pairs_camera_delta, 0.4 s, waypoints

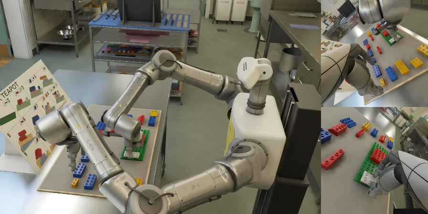R -121 196 1296, -4 87 50, 16 -49 86, 6, tips 17 35 122, 19 65 124, 7 49 68, -11 47 60. L -283 181 1060, -3 86 50, -11 50 -86, 45, tips 12 -9 134, 16 -92 136, 7 -47 80, -11 -44 71. Base. Camera 1702, 3 -87 -50

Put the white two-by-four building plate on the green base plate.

R: position x=+1 y=+1 z=+1 rotation rx=+1.2 ry=+1.4 rz=-1.4 grip=-6 thumb thumb_x=+1 thumb_y=+10 thumb_z=-3 index index_x=+2 index_y=-10 index_z=-4 middle middle_x=+0 middle_y=+0 middle_z=+0 ring ring_x=+0 ring_y=+0 ring_z=+0 | L: position x=+0 y=+0 z=+0 grip=+1 thumb thumb_x=+0 thumb_y=+0 thumb_z=+0 index index_x=+0 index_y=+0 index_z=+0 middle middle_x=-1 middle_y=+0 middle_z=+0 ring ring_x=+0 ring_y=+0 ring_z=+0 | base forward=+0 left=+0 turn_left=+0.0
